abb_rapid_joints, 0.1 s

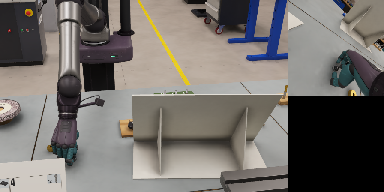R joints 12 64 12 66 -30 16 23, 758 -61 0, 0 0 -100, 99 -12 0, 18, tips 17 23 107, 17 70 107, 6 44 74, -10 40 66, -21 40 59. Torso joints 715. Base. Camera 1657 86 699, -88 8 -47, 9 100 0
MoveAbsJ [12.4,63.7,11.5,65.6,-30.3,15.8,22.6], vmax, fine, tool0;
g_MoveTo 18.4;
Set_thumb [16.6,23.4,106.5];
Set_index [17.2,70.0,107.0];
Set_middle [5.8,43.6,74.4];
Set_ring [-9.7,40.3,65.9];
Set_little [-21.4,39.6,59.3];
Set_torso [715.0];
Set_base [0.0,0.0,0.0];

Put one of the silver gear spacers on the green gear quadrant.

MoveAbsJ [12.3,64.2,11.3,65.5,-30.3,15.5,22.8], vmax, fine, tool0;
g_MoveTo 18.6;
Set_thumb [16.5,23.2,106.6];
Set_index [17.2,70.1,107.1];
Set_middle [5.7,43.6,74.5];
Set_ring [-9.8,39.6,66.0];
Set_little [-20.9,39.9,59.4];
